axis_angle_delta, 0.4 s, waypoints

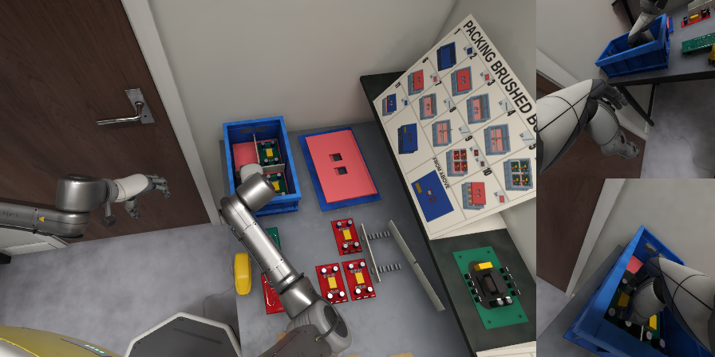R 624 -127 848, 2 -1 -100, 91 41 2, 13, tips 15 30 134, 16 71 135, 7 48 68, -11 47 60. L 478 123 900, -3 -5 -100, -88 47 0, 81, tips 11 -3 134, 25 -99 135, 7 -100 135, -12 -100 131. Base. Camera 187 -297 1766, 47 12 -88, 25 -97 0

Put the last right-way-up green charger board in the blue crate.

right position: 0.0 0.0 -0.5; rotation: -0.16 -0.97 -0.18 0.2; gripper: 1.7; thumb: 0.0 -0.2 0.0; index: 0.0 0.2 0.0; middle: 0.0 -0.1 0.0; ring: 0.0 -0.1 0.0
left position: 0.0 0.0 0.0; gripper: 8.1; thumb: 0.0 0.1 0.0; index: 0.0 0.0 0.0; middle: 0.0 0.0 0.0; ring: 0.0 0.0 0.0
base: 0.0 0.0 0.0
